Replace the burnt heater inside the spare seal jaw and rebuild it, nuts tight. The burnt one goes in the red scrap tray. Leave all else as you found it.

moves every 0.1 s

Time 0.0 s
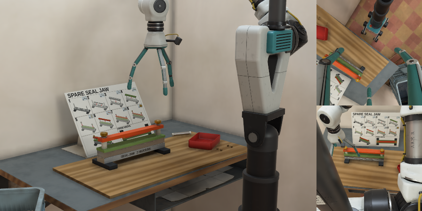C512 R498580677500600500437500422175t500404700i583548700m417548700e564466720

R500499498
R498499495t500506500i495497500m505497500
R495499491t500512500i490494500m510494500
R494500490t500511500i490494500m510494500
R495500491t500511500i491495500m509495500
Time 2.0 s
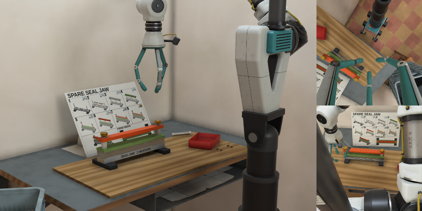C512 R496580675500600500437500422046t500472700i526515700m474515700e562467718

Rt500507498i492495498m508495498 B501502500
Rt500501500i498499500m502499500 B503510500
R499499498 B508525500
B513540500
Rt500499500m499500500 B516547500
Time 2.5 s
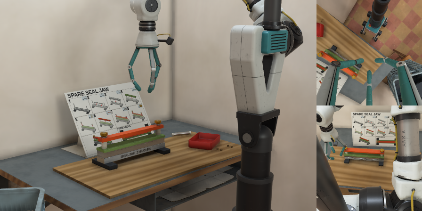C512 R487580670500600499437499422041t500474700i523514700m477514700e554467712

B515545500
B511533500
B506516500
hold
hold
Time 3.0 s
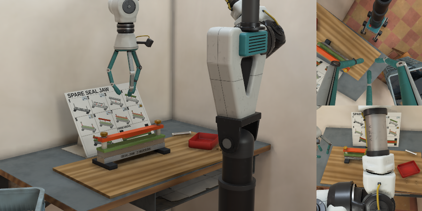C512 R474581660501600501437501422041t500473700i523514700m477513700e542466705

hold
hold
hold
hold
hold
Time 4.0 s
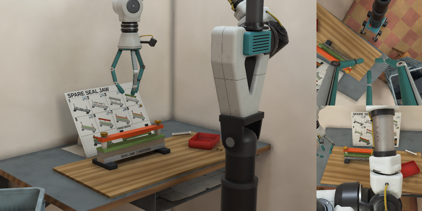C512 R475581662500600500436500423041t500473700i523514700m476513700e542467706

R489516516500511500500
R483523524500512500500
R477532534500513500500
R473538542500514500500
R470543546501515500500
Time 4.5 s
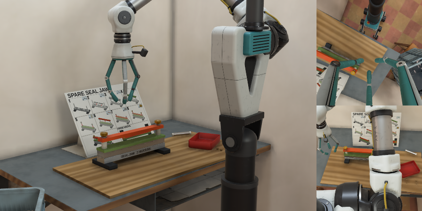C512 R468592674501600499424500435041t500473700i523514700m476513700e537473709

R469545548501515501500
R470546549501515501500
R469546549501515501500
R469546549501515501500e481551524
R470545548501514501500e484561530
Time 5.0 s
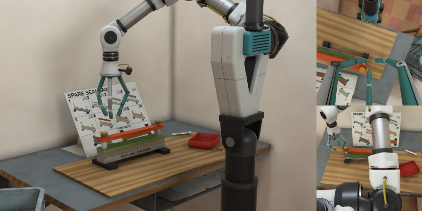C512 R455610694501600500412500452041t500473700i523514700m476513700e529488715

R473541544501514501500e489563532
R477535539501514501500e492555524
R483526529501513501500e493541514
R488518519501512500500e495528507
R493510509e497517504
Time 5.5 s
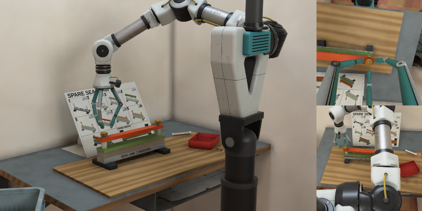C512 R447623708500600500405500469041t500473700i523514700m476513700e525508724

hold
hold
hold
hold
R500503499500500501500
R500508499
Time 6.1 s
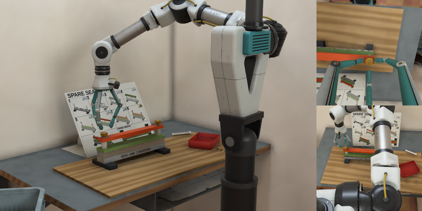C512 R446624709500600500404500471041t500473700i523514700m476513700e524510724

R500515499
R500518498
R500518498
R500515498e498516503
R500509499
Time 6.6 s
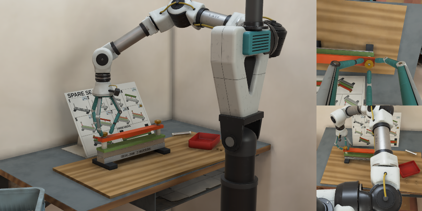C512 R446631709500600500404500471041t500473700i523514700m476513700e523514724

hold
hold
Rt500503500i497498500m503499500
Rt500505500i495497500m505498500
Rt500505500i495497500m505498500
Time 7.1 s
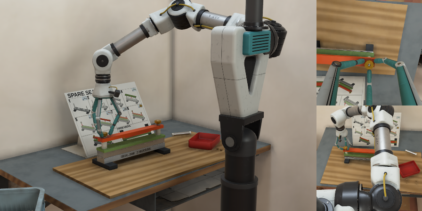C512 R446632709499600500404499471033t500477700i520511700m480512700e523516725

Rt500505500i495497500m504497500
Rt500505499i494497498m505497498
Rt500513496i483490494m516491494
Rt500521492i474485488m525485489
Ri474485489m525485490
hold
Rt500523491i470483486m527483487
Ri469483486m528482487
hold
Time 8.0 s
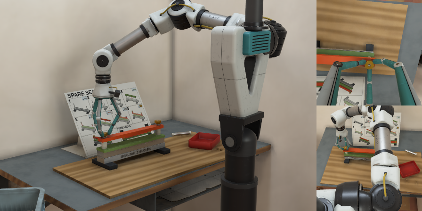C512 R446632709499600500404499471023t500482698i516509699m485510698e523516725

Rt500524491i467482485m530481486
Rt500525491i467482484m530480485
Ri466482484
R500497498
Ri467482484
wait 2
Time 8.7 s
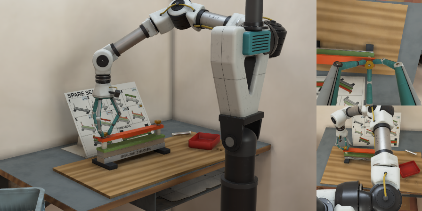C512 R446632709499600500404499471023t500482698i516509699m485509698e523516725

R500497498500490500500
R500497498501477500500e504513508
R500497498501458500500
R500497499501444500500t500524491i469480485m531483486e507525514
R500497500500434500500i472479486m533486486
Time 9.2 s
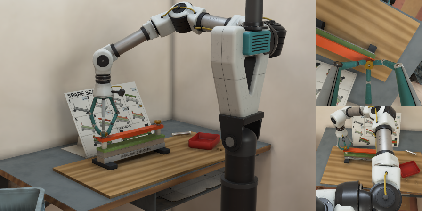C512 R446632708500600500421500439023t500482698i513511699m483506699e525519727

R499497500500429500500
R499497500500428500500
R499497499501428500500
R499497499501428500500t500523491i472479485m531485486
R499497498501428500500t500522492i472479486m531485487
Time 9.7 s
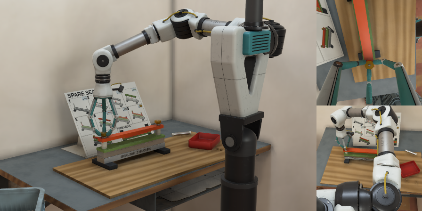C512 R446632709500600500516500401023t500483698i515510699m484509699e526526730

R500497498501427501500
R500497498501427501500t500523492i471478485m532485486
R500497498500427501500
R500498498501428500500
R500497498501428500500t500522492i472480485m530485486
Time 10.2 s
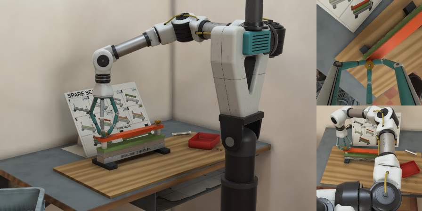C512 R446632709500600500592500460023t500483698i515510699m485509699e528529732

R500497498501428500500e501504501
R500497498500428500500
R500497498500427500500i470479485m531484486
R500497498500427500500t500523492i469478484m532483485
R500497498500427501500
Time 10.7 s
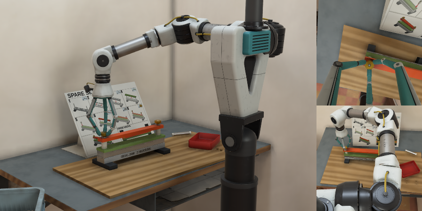C512 R446632709500600500583500555023t500483698i515510699m485509699e528531732

R500497498500428501500
R500497498501428501500
R500497498501428500500t500522492i471479485m532485486
R500497498501427500500e500502500
R500497498500427500500
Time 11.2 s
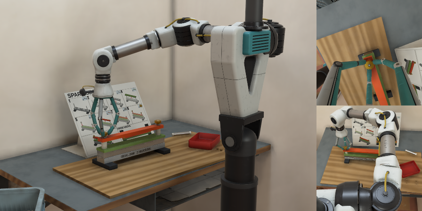C512 R446632709500600500499500600023t500482698i515510699m484509699e528534733

R500497498500427500500
R500497498500428500500
R500497498500428500500
R500497498500428500500
R500498499500430500500t500517494i477483489m525488490
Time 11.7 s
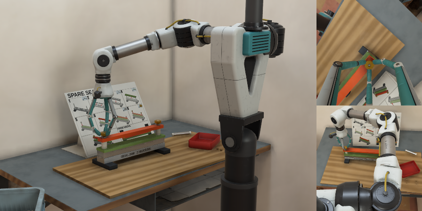C512 R446632709500600500416500554023t500482698i515509699m485509699e529535734

R500498498500443500500t500506498i492494497m509496497
R500498498500459500500t500499500i500501500m499500500
R501498498500476500500i501501500m499501500
Rt500499500i502500500m499502500
Rt500499500i502501500m499502500
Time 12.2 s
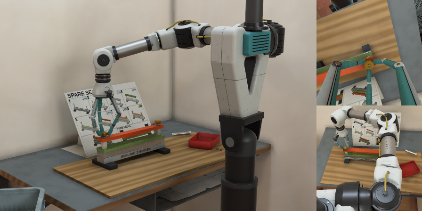C512 R446631708500600500401500510029t500479698i517511699m482510699e529537734

R500499499t500498500i502501500m499502500
Ri502501500m498501500
Rt500498500i503501500m498501500
R501499498501512500500
R501499498501534500500t500498501e499497499
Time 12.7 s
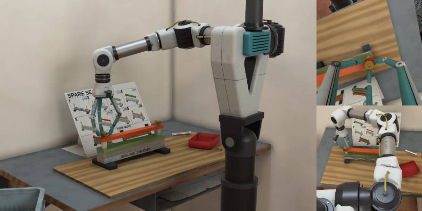C512 R446631709500600500401500515035t500477699i521512699m479512699e529537734

R501499498500554500500m499500500
R500499498500567500500
R500499498500572500500
R500499499500573500500
R500499498500573500500e498494498
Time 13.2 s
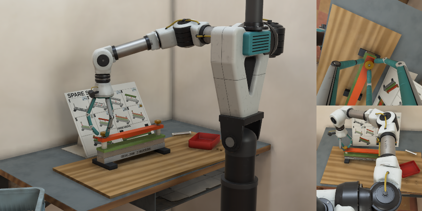C512 R446631708500600500443500582036t500475699i521512699m479512699e529535733

R500499498500573500500
R500498499500574500500
R500498499500574500500
R500498499500574501500
R500499499500573501500
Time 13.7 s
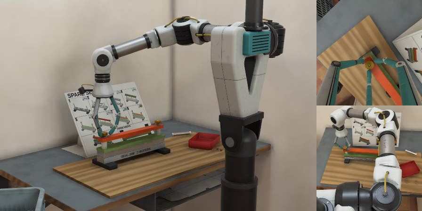C512 R446631709500600500539500592036t500475699i521513699m479512699e528533733

R500499499500573500500
R500499499500574500500
R500499499500574500500
R500499499500574500500e499492498
R501499499500573500500
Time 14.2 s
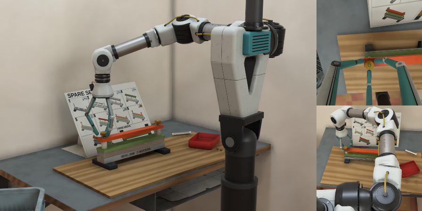C512 R446631709500600500600500505036t500475699i521513699m479512699e528531732

R500499498500573500500
R501499498500573500500
R500499498500574500500
R500499499500574500500
R500499499500574500500e498494497
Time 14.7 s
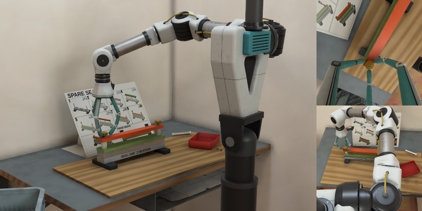C512 R446631709500600500558500418036t500475699i521512699m479512699e527528731

R501498499500573500500
R501499499500573500500
R501498498499573500500
R501499499500574500500e498491496
R500498498500574500500
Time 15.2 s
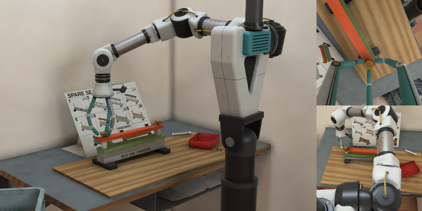C512 R446631709500600500462500408036t500475699i521512699m479512699e526525730

R500499498500574500500
R500499498500565500500t500505500i496498500m504498500
R500499499500550500500
R501499499500532500500t500505500i496498500
Rm502499500
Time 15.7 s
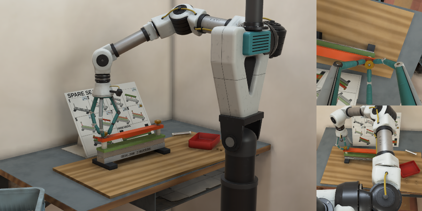C512 R446631709500600500410500456028t500480700i518511699m482510699e525521728

Rt500507497i491495497m508495497
Rt500509497i489493496m510494497
Rt500510497i488493496m512493496
Rt500510497i487492496m512493496
R500498499500497500500t500511497i487492495m513493496
R500498499500478500500i486492495
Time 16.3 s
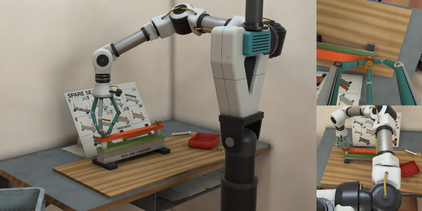C512 R446631709500600500408500460024t500482699i516509699m484509699e525521728

R500498499500456500500m513492495
R500499499500437500500m514492495
R500499499500429501500t500512496i486490494
R500499499501427501500i485490494m515492494
R500498499501426501500m516492494
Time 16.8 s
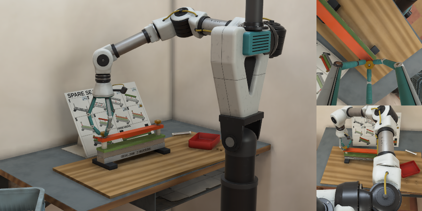C512 R446631709500600500452499412024t500482699i516510699m484509699e527525730

R499498498501426500500t500512496i484489494e500507501
R499498498501426500500i484489493m516491494
R499498498501426500500t500513496i483488493m518490493
R500498498501425500500t500514496i482488493
R500498498501425500500i481488492
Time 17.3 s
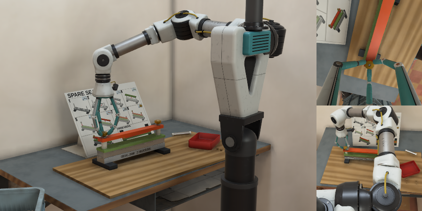C512 R446631709500600500558500418024t500482698i516510699m484509699e527527731

R500498498501425500500
R500498498500426500500
R500498498500426500500
R500498498500426500500
R500499498501425500500e502505502
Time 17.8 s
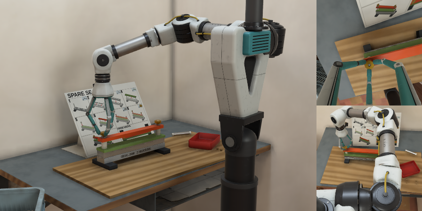C512 R446631709500600500600500506024t500482699i515510699m484509699e528531732

R500498498501425501500i482487493m519490493
R500498498500426500500
R500498498500426500500
R500499498500426500500
R500499498500425500500
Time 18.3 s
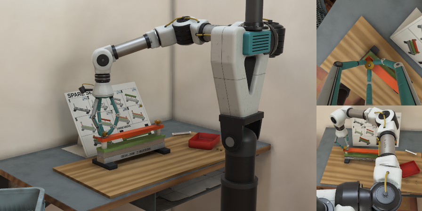C512 R446631709500600500555500583024t500482699i515510699m484509699e528533733

R501498498500425500500
R500498498501426500500e500503500
R500498499500426501500
R500498499500426501500
R501499499500425500500
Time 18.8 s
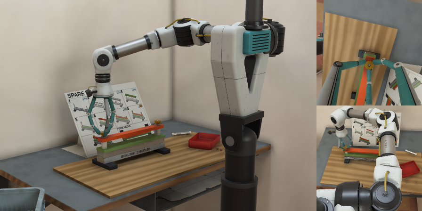C512 R446631709499600500449500586024t500482699i515510699m484509699e529534733

R501499498501425500500i484487492m520491492
R500499498501428500500t500511497i487490495m515493495
R500498498501442500500t500503499i495497499m505497499
R500498499500458500500t500499500i500501500m499500500
R500499499500476500500t500499500i501501500m499501500
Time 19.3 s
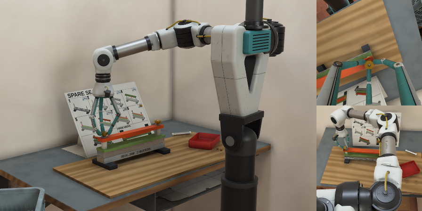C512 R446631708499600500401499514026t500480699i516510699m482509699e529536734

Rt500499500i502500500m499501500
Rt500498500i502500500m499502500
Rt500497500i502501500m498502500
Rm498501500
R501499498i502501500
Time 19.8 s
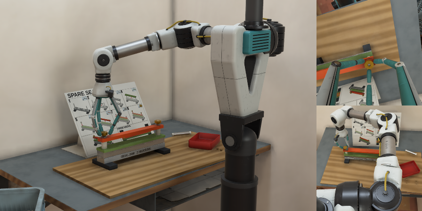C512 R446631709499600500400499504033t500477699i519512699m480511699e529537734

R501499498500512500500t500499500i502501500m499501500
R501499498500534500500i502501500e498497499
R500498498500555500500
R500498498500568500500i501500500
R499498498500572500500
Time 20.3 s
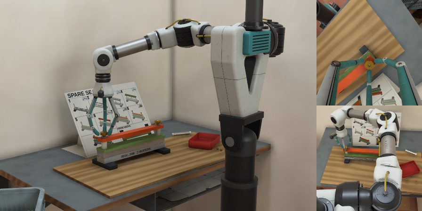C512 R446631709499600500418499557036t500476699i521513699m479512699e529535734

R500499498500574500500
R500499499500574500500
R500499499500574500500
R500499499500574500500e498494498
R500499498500574500500
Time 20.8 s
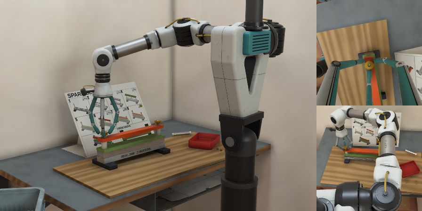C512 R446631709500600500495500600036t500476699i521513699m479512699e528534733

R500499498500575500500
R500498498500575501500
R501499499500574501500
R501499499500574500500
R500499499499574500500
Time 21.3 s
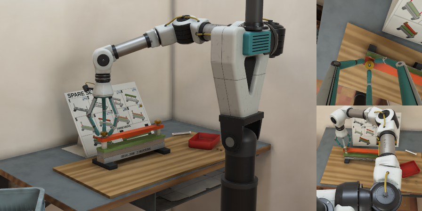C512 R446631708499600500583500556036t500476699i521513699m479512699e528532733

R500499499499574500500
R500499499500574500500e499493498
R500499499500574500500
R500498499500575500500
R500499499500575500500
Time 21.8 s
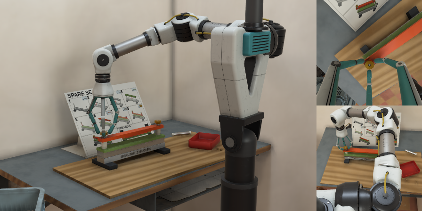C512 R446631709499600500586500450036t500476699i521513699m479512699e527529732

R500498499500574500500
R501499499500574500500
R501499498499574500500e496492496
R501499498500574500500
R500499498500574500500
